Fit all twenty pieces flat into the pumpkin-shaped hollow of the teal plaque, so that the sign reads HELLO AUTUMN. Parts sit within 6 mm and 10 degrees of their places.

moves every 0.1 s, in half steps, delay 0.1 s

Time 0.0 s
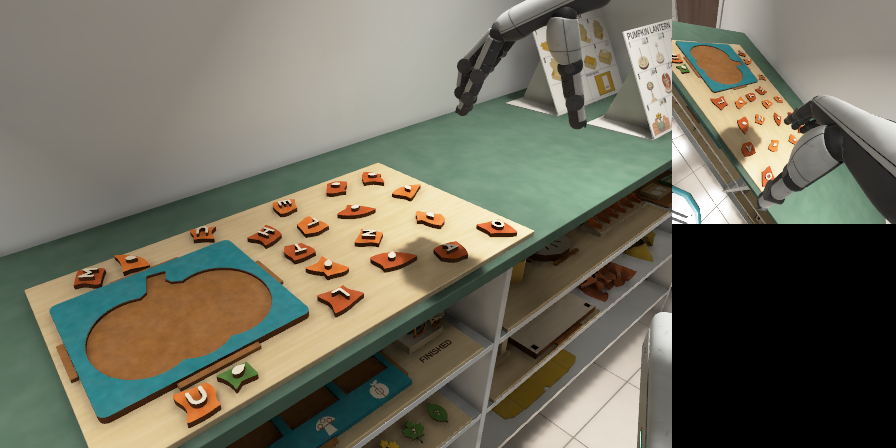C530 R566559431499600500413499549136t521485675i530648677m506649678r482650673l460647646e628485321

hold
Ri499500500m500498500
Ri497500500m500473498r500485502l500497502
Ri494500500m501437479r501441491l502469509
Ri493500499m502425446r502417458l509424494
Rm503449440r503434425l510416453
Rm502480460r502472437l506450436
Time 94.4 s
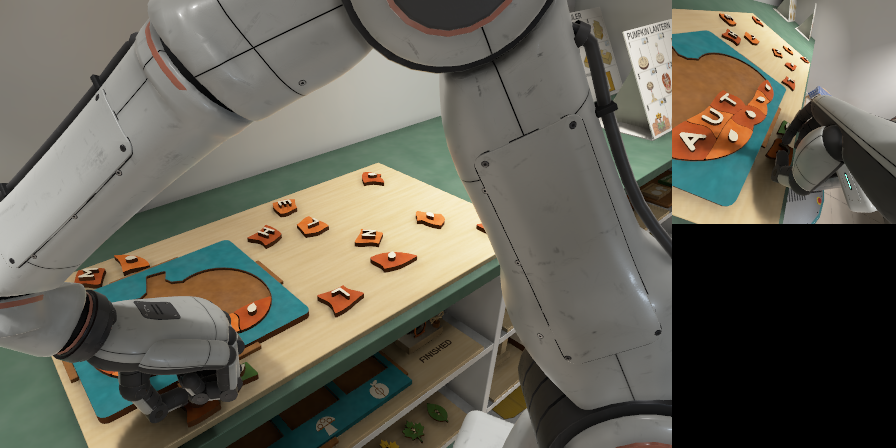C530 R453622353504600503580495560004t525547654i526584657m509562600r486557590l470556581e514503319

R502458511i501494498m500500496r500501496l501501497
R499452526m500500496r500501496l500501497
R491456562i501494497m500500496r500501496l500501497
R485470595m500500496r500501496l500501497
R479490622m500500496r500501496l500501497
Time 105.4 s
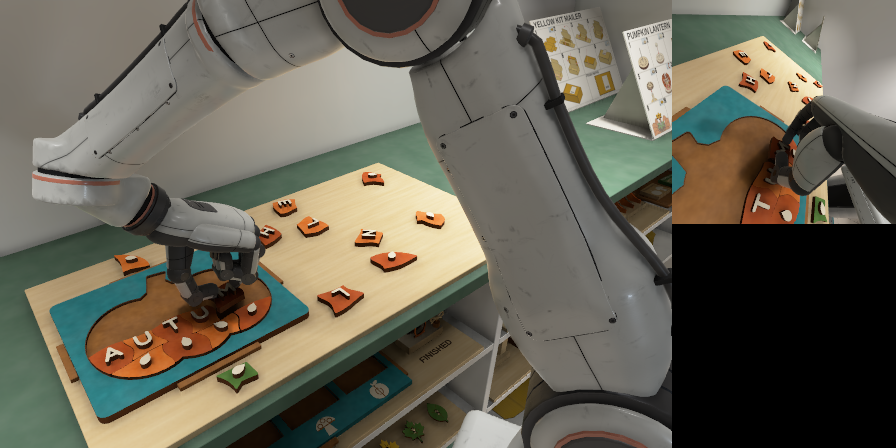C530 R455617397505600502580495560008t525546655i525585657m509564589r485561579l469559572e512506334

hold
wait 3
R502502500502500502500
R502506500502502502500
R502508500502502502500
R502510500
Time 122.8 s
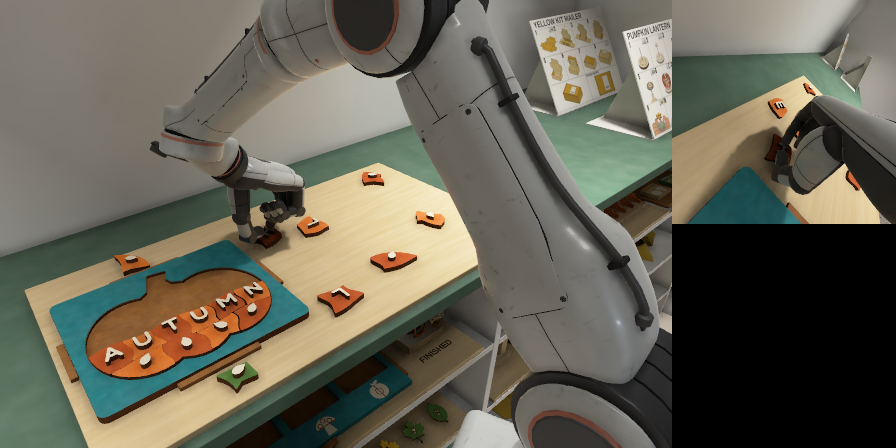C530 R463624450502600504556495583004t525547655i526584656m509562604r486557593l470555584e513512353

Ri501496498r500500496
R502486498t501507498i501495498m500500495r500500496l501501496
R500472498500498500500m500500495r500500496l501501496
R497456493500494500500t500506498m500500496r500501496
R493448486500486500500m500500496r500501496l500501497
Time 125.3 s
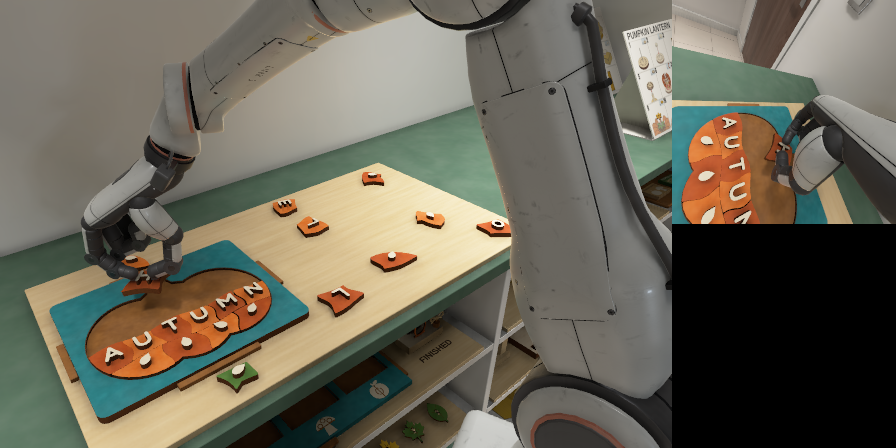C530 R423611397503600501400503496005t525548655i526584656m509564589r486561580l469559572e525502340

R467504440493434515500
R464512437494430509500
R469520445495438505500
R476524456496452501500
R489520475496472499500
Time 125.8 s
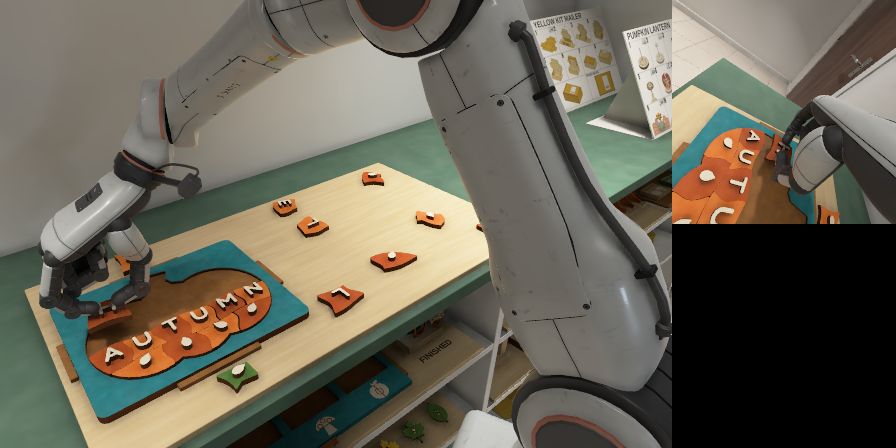C530 R415614384495600499416495447005t525548655i526584656m509564589r486561580l469559572e517507345

R496516489496488499500
R500508498
hold
hold
hold
hold
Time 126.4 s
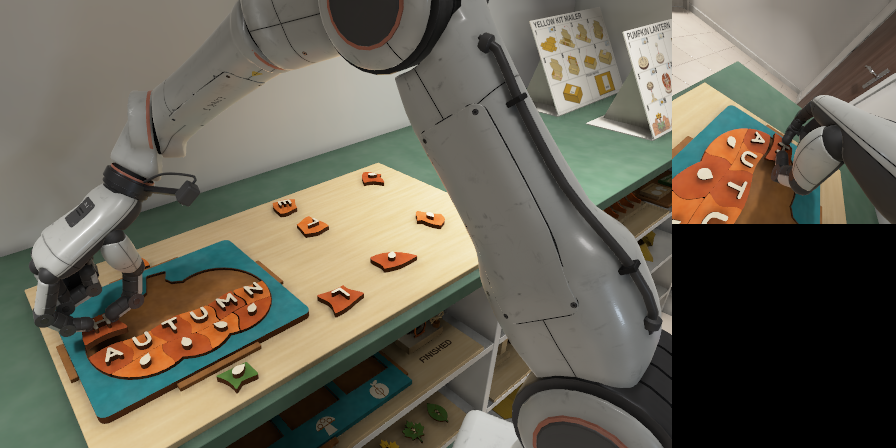C530 R413617381496600497421495439005t525548655i526584656m509564589r486561580l469559572e512510348

hold
R502500500
R502504500500502498500
R500506500
R500506500501502496500
R502508502
R502508500
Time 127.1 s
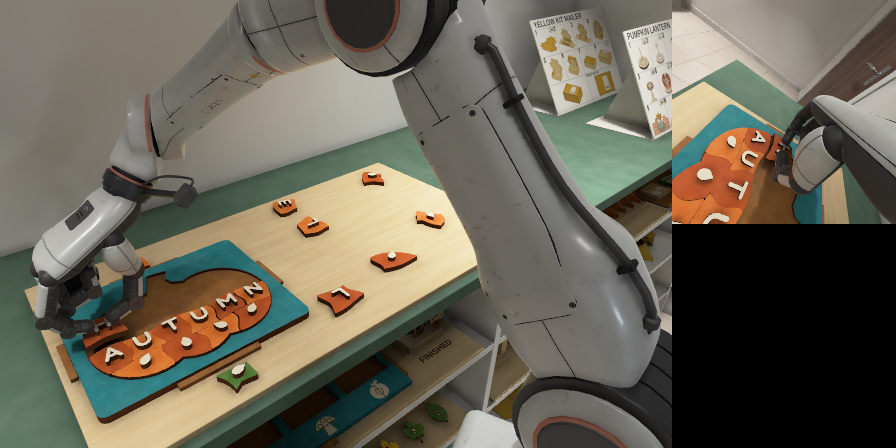C530 R413618381498600497420497440005t525548655i526584656m509564589r486561580l469559572e511511348

R502510500500500500500
R500510500
R500508498
R501504494
R501502494
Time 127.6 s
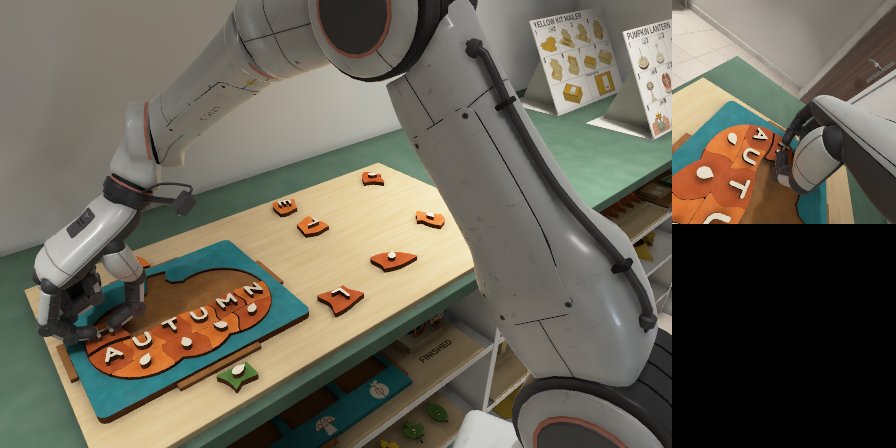C530 R413621381499600497420497440005t525548655i526584656m509564589r486561580l469559572e510512349

hold
R502500498
hold
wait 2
Rt500503498i500497499
Rt500500501i500499500
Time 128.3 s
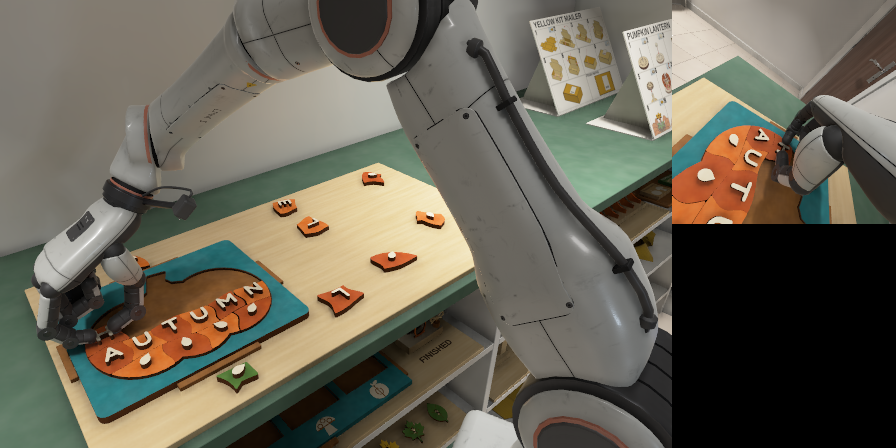C530 R413622381498600497420497440005t525548655i526584656m509564589r486561580l469559572e510512349

R502498500t500499500i500501500
Rt500498500i500502500
Rt500498500i500503500
Rt500499500m500499507r500499502l501498505
Rm500499508r500497509l500498505
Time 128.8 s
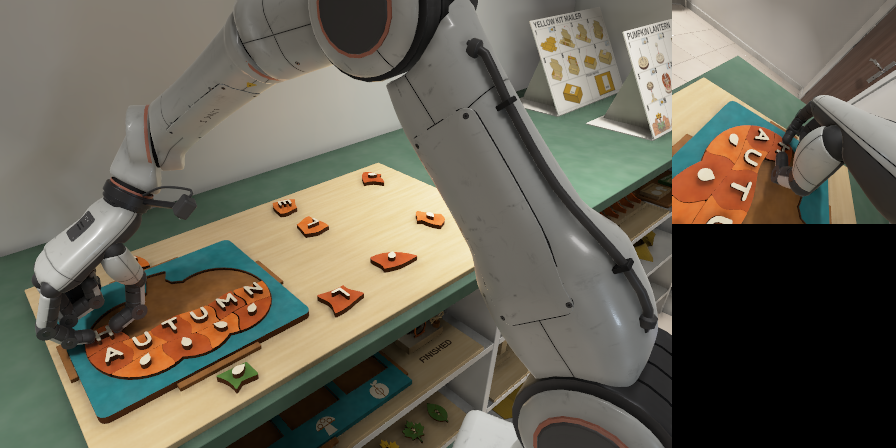C530 R413622381498600497420497440008t525546655i526586657m509563589r486560580l469559572e510512349

Ri499501500m500501510r500499507l501497508
Rm500500508r500499504l500499505
Rm500500503r500500503l500500504
Rm499500503l501500502
Rm499500503r500500503l501500502
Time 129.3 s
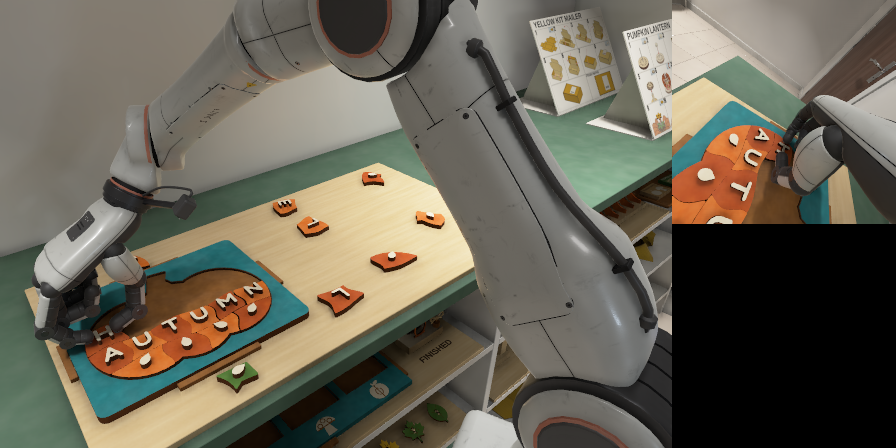C530 R413622381498600497420497440008t524545655i525588657m509563601r486558589l469556581e510512349

Rr500500503l501500502
R500492500m500500502l500500502
R500484500m500500502r500499502l500499502
R504472503500502500500
R510464512500506500500m500500501
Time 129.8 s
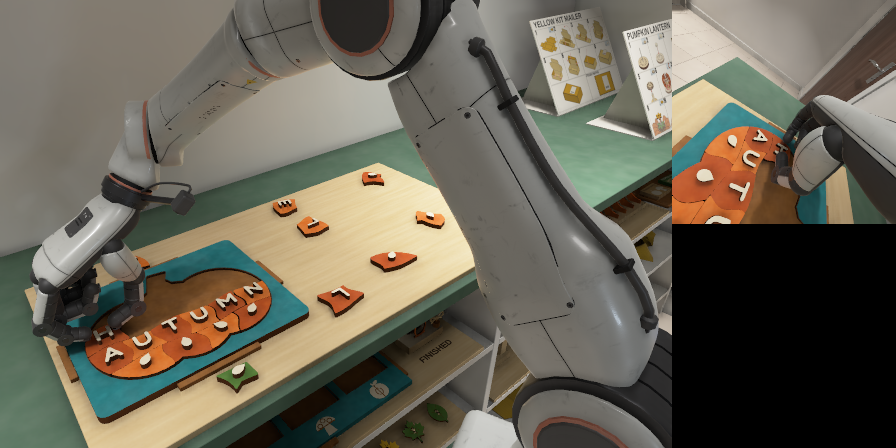C530 R413619381499600497419497441008t524545655i525588657m509562605r486557593l469555585e511511348

R521462535500518500500
R536470565500536500500
R549480590500550502500
R558490606500560502500
R563498613502564502500
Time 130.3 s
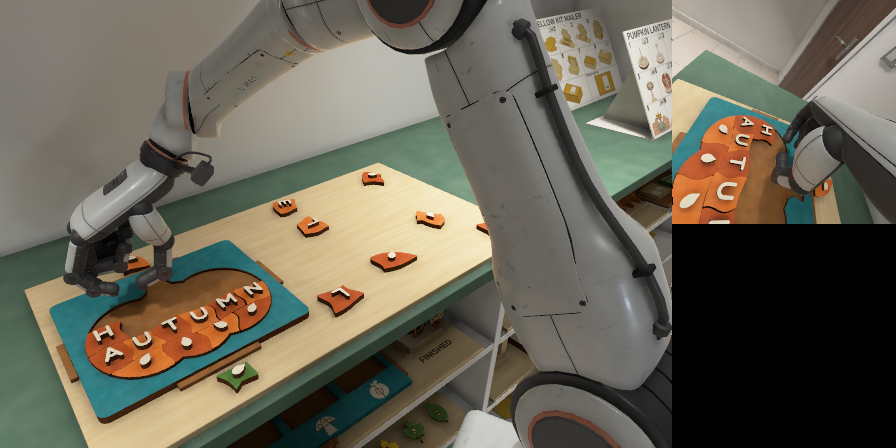C530 R423612400497600497404496474008t525546655i525588657m509562605r486557593l469555585e521506348

R564500615502564500500
R564498615503564496500
R560498614502562490500
R557498612501560484500
R554498607498556479500
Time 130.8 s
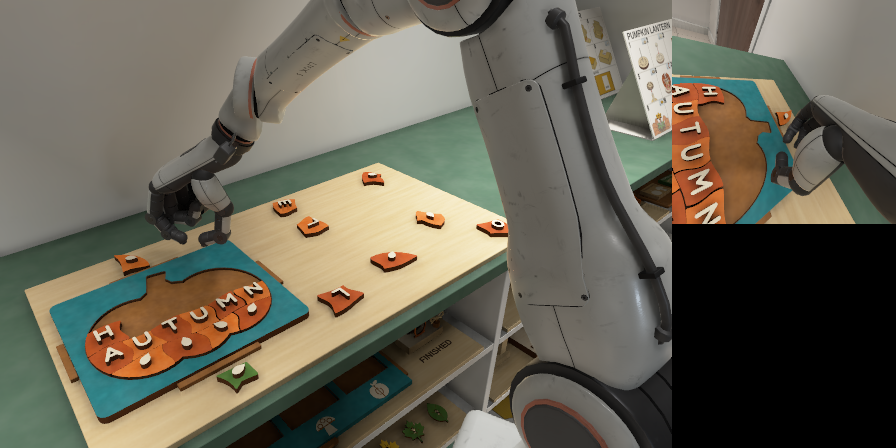C530 R440612432501600496405502532008t525545655i525588657m509562605r486557593l469555585e527505351

R555498609496556479500
R560498614496558481500
R564498615499560487500
R568498614505560497500
R567502604517556506500
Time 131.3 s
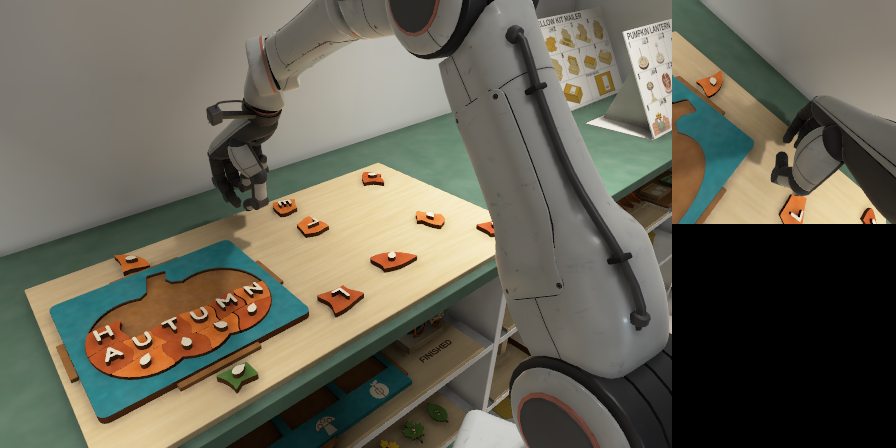C530 R457612462508599487437515576008t525546655i525588657m509562605r486557593l469555585e526512362

R560510584528548512500
R548518563532538513500
R534526544525528509500
R521532529516518503500
R510528512508508500500
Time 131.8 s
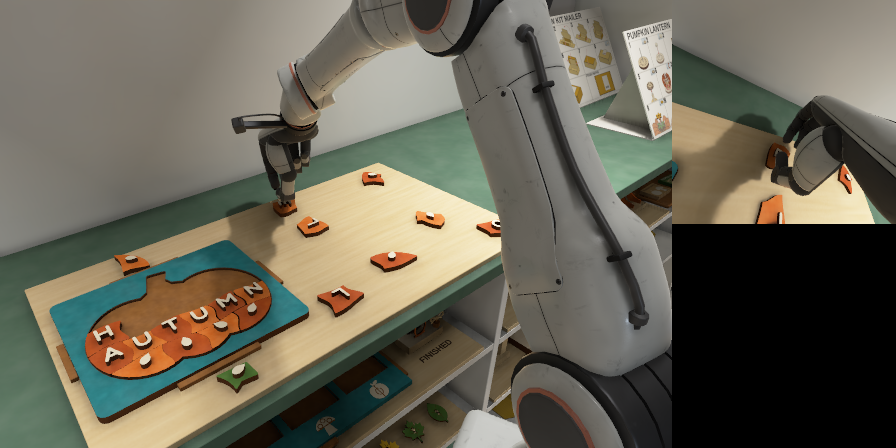C530 R468617479497600504465495593008t525546655i525588657m509562605r486557593l469555585e529511362

R504518503
R500508498
hold
hold
hold
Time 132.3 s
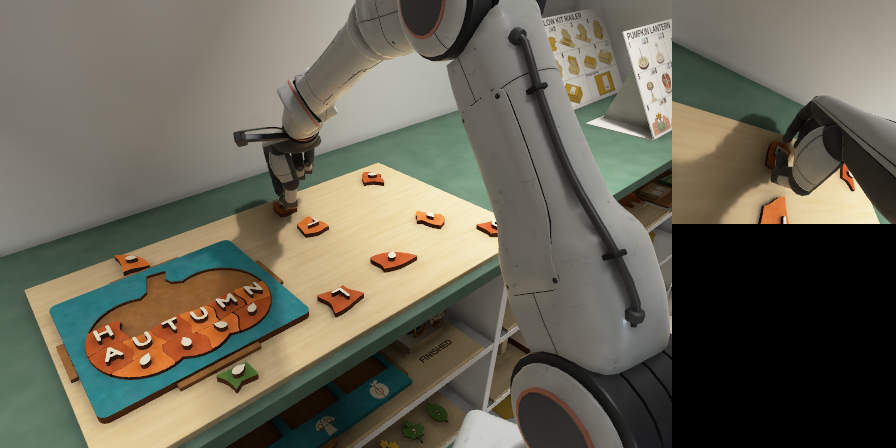C530 R468621480497600506466493594008t525546655i525588657m509562605r486557593l469555585e528512364

hold
R500496498
hold
R500496498
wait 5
R503504496
R505510495
R505510497
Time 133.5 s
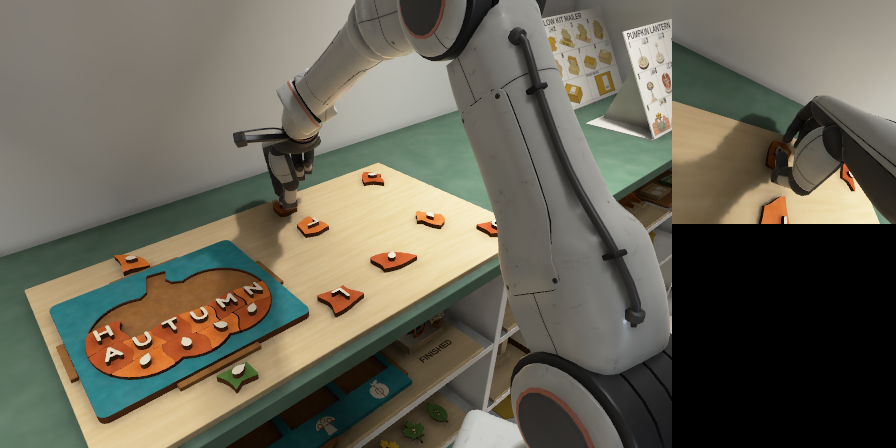C530 R469622480498600507466493594008t525546655i525588657m509562605r486557593l469555585e528512364

R502508498
R500504498500502502500
hold
hold
Rt500503500i501497500
Rt500505500i501495500
